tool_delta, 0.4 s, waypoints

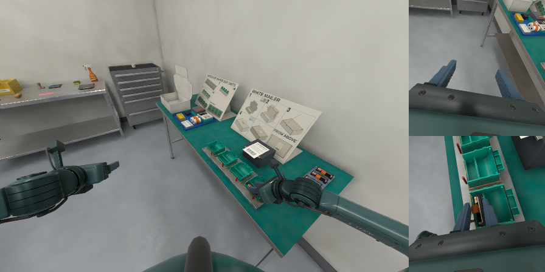R 202 496 324, -33 76 56, 86 0 51, 25. L -347 353 307, -18 58 80, 98 1 22, 83. Base. Camera 546, 0 59 81, 100 0 0

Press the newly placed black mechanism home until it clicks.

R498500502501500499511 L500501500500500500500 B500500500
